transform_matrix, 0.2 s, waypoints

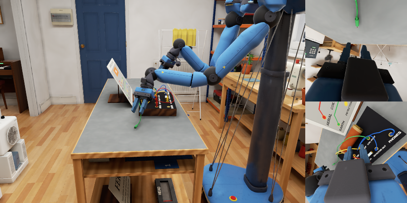R 561 -115 208, 53 -6 -85, -63 -70 -34, 24. L 684 260 96, 32 62 -71, -90 44 -2, 34. Base. Camera 622 1337 493, -1 -95 -31, -100 1 1
right matrix: 0.576 -0.626 0.526 0.561 -0.708 -0.703 -0.061 -0.115 0.408 -0.337 -0.849 0.208; gripper: 0.024
left matrix: -0.306 -0.896 0.322 0.684 -0.646 0.444 0.621 0.260 -0.700 -0.018 -0.714 0.096; gripper: 0.034
base: 0.000 0.000 0.000

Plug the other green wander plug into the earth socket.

right matrix: 0.526 -0.686 0.503 0.567 -0.782 -0.622 -0.030 -0.163 0.333 -0.378 -0.864 0.215
left matrix: -0.295 -0.901 0.318 0.692 -0.620 0.433 0.654 0.252 -0.727 -0.004 -0.687 0.073
